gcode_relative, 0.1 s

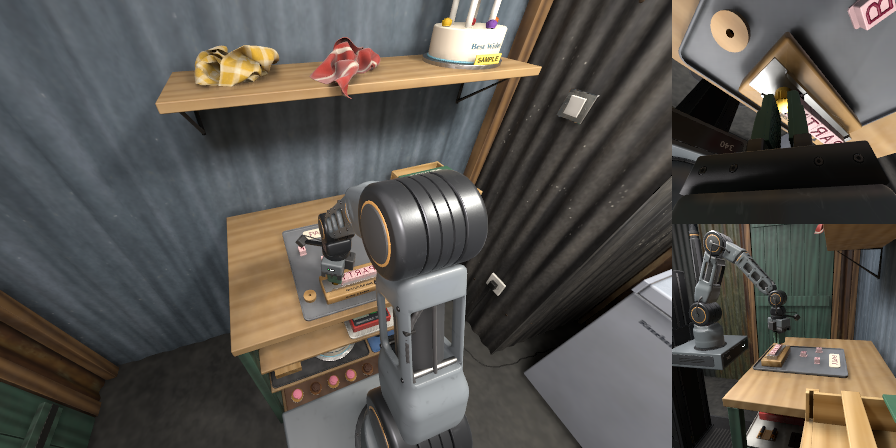R 426 -11 934, 1 0 -100, 82 -57 1, 12. Base. Camera 18 138 1523, 69 -25 -67, -34 -94 0

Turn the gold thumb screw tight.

G91 G1 X0.5 Y0.2 Z0.0 A0.0 B0.0 C-12.4 S11.6
